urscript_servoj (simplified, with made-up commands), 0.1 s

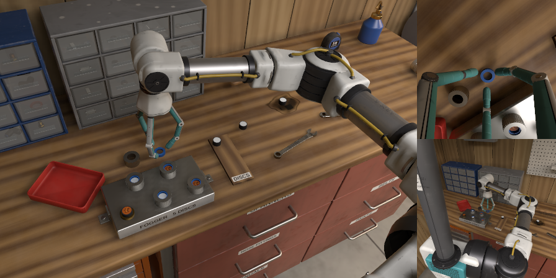R joints 95 13 -84 83 88 -95 -125, 653 38 24, 0 0 -100, -97 -25 0, 38, tips 0 -25 199, 22 12 199, -22 13 199. Torso joints 278. Camera 64 313 725, 56 -42 -72, -57 -82 4
servoj([1.6587, 0.2294, -1.4743, 1.4472, 1.5414, -1.6618, -2.1800])
rq_move(200)
set_thumb([0.000, -0.025, 0.199])
set_index([0.022, 0.012, 0.199])
set_middle([-0.022, 0.013, 0.199])
set_torso([0.278])

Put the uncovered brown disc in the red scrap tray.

servoj([1.7131, 0.2078, -1.4298, 1.4573, 1.5897, -1.7246, -2.1425])
rq_move(220)
set_thumb([0.000, -0.018, 0.198])
set_index([0.014, 0.008, 0.197])
set_middle([-0.013, 0.008, 0.197])
